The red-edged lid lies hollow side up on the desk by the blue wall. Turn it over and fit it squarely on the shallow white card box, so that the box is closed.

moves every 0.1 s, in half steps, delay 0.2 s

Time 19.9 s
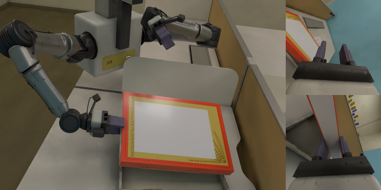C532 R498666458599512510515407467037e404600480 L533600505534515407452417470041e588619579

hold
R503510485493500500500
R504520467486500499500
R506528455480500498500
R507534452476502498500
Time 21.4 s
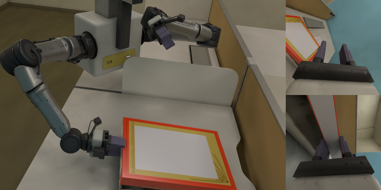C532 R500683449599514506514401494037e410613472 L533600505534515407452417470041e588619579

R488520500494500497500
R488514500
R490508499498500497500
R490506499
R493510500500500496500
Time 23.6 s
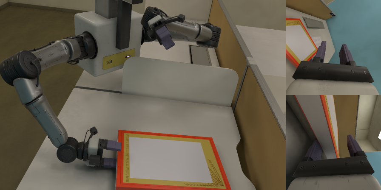C532 R497693449599510505510401500078e409622470 L533600505534515407452417470041e588619580

hold
hold
R500500500501500502500
R504504500501500509500
R507506500499500519500
R504504500499500519500
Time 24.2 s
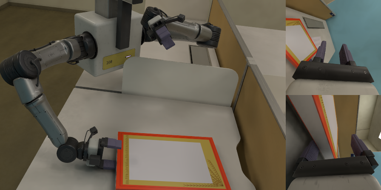C532 R497693449599511505511401500094e409622470 L533600505534515407452417470041e588619580

R497502499499500514500
R486500499499500510500
R474496499500500507500
R461490500
R452486498
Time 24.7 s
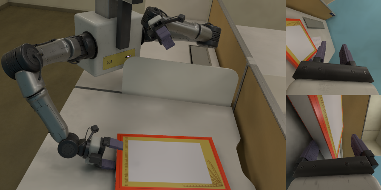C532 R496694449597525505525403501093e411616471 L533600505534515407452417470041e588619580

R451482499
R455482498
R468486497
R483490498
R493496500
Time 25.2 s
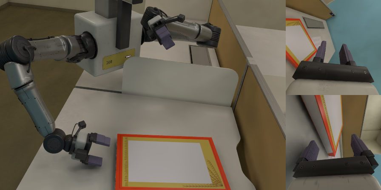C532 R483690448597526505526403501093e403611475 L533600505534515407452417470041e588619580

hold
R500500500
hold
hold
hold
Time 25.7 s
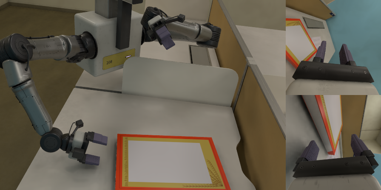C532 R482689448597526505526403501093e401610476 L533600505534515407452417470041e588619580

hold
hold
hold
hold
hold
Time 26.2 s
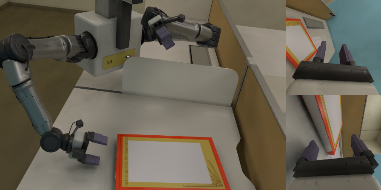C532 R482689448597526505526403501093e401610476 L533600505534515407452417470041e588619580

done
